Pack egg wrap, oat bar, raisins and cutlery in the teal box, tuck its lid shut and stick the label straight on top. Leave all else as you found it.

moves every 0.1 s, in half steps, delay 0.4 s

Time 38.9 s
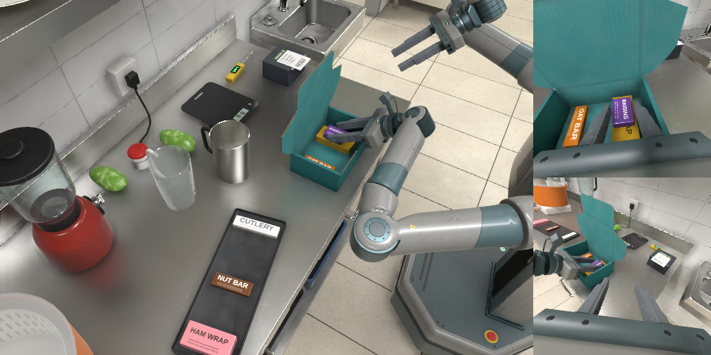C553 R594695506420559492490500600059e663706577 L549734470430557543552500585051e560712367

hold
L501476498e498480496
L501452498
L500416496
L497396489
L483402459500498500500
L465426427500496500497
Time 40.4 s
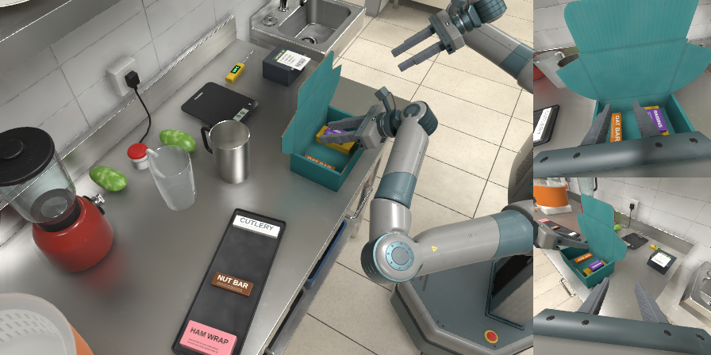C553 R594695506420559492490500599059e663706577 L537715446428557539548500588045e565701341

L430502377499490502500e562504399
L425504381499490502500
L421506384499488502500
L416508388500488500500
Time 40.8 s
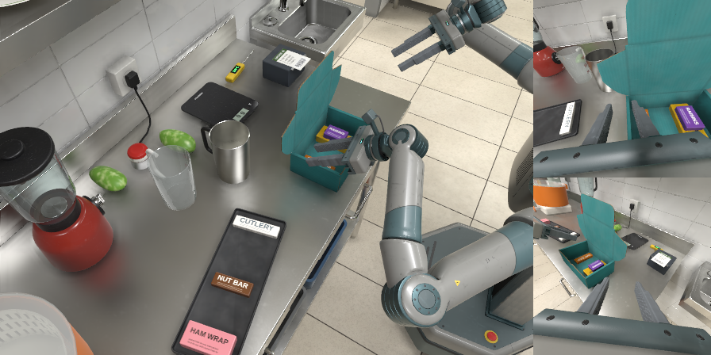C553 R594695506420559492490500599059e663706577 L526715426426557537544500590045e575704321

L414508388500486500500
L417512395500488500500
L429524409500490500500
L444534430502492501500
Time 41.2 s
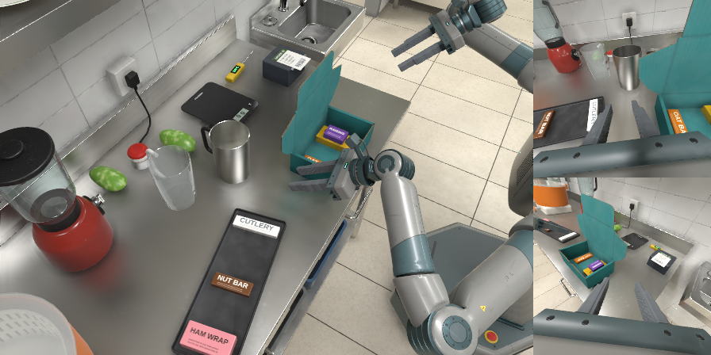C553 R594695506420559492490500599059e663706577 L513716407424557532539500592045e584705308

L466540456
L483536478499496502500
L497526493
hold
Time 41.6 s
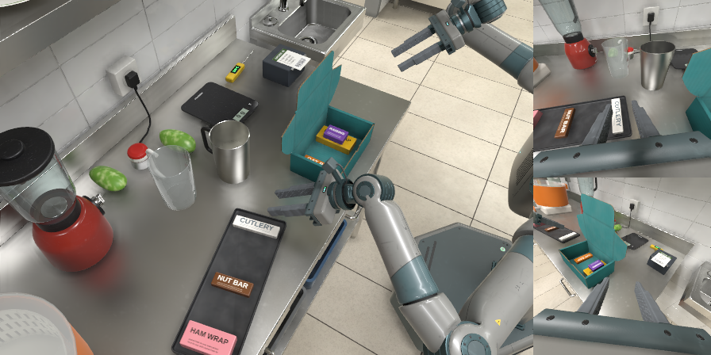C553 R594695506420559492490500600059e663706577 L500720391423557528533500594045e590706301

hold
hold
hold
hold
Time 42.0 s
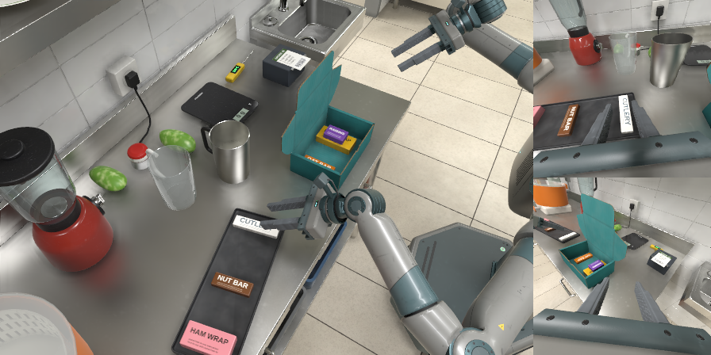C553 R594695506420559492490500600059e663706577 L498725389422557526532500595045e591708300

hold
hold
L503494502
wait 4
L487512506e491498506
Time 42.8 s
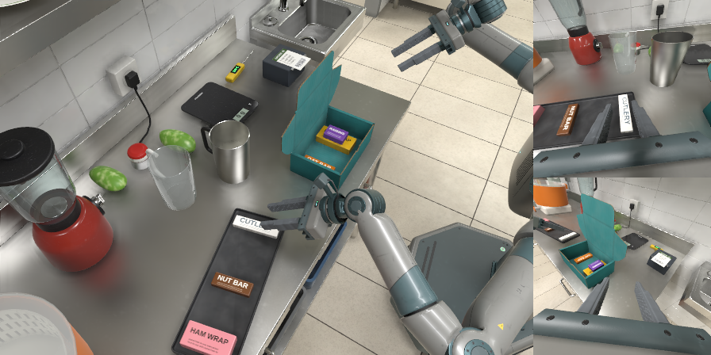C553 R594695506420559492490500600059e663706577 L498725389422557526532500595045e591708300

L472528511502500501497e485504517
L457544516
L455550517
L464554513
L478548510
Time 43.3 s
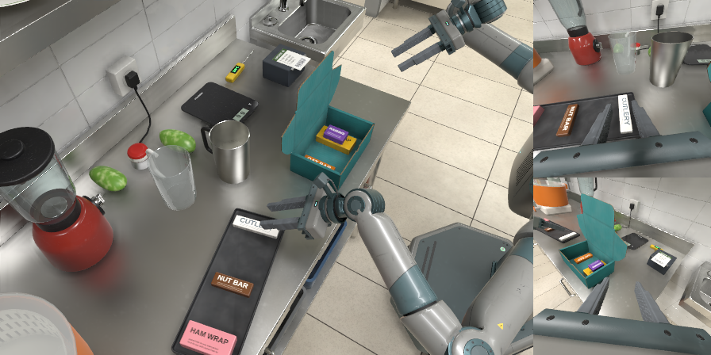C553 R594695506420559492490500600059e663706577 L496727390422557526532500595042e590708301

L490542505
L498534503
L502524501
hold
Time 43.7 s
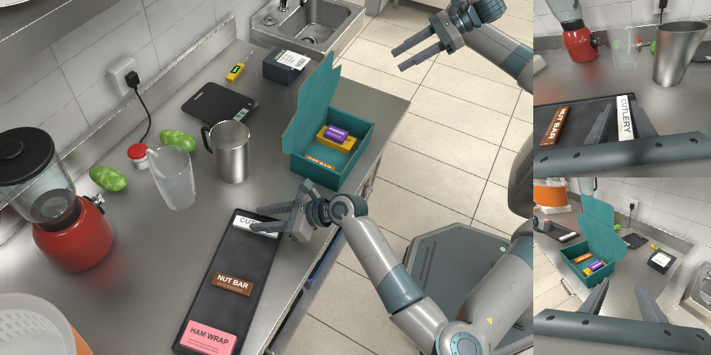C553 R594695506420559492490500600059e663706577 L489736392422557527532499595042e588711303

hold
L503498502500500500497
L503498502500500500496
L503498502500500500497
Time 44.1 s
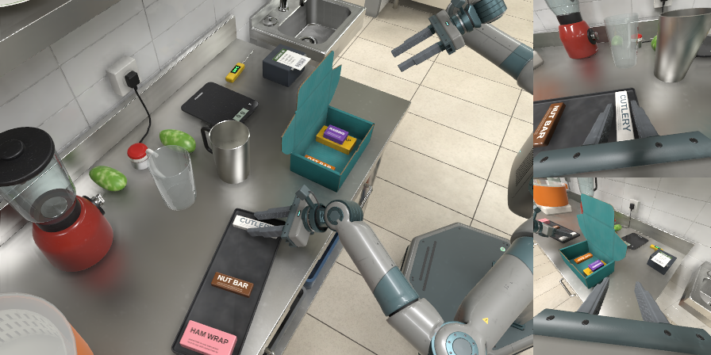C553 R594695506420559492490500600059e663706577 L489740392422556527532500595042e588713304

hold
L503496499500500500497
hold
L503496499500500500497
